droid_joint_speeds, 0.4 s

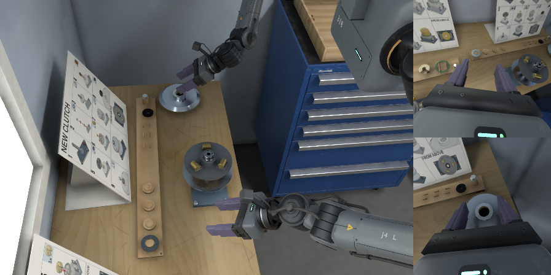R joints 55 62 -122 104 35 -44 -96, 474 -346 87, 80 -6 -60, -7 -100 0, 66. L joints 58 84 -111 128 16 -23 -114, 424 287 214, 75 -33 -57, -41 -91 0, 60. Torso joints 649. Base. Camera 526 782 1073, -9 -65 -75, -99 10 3

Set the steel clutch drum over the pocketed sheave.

[-0.05, -0.21, -0.07, -0.31, 0.02, 0.06, 0.17, 0.29, 0.00, 0.00, 0.00, 0.01, 0.00, 0.00, 0.00, 0.36, -0.002, 0.000, 0.000, 0.000]
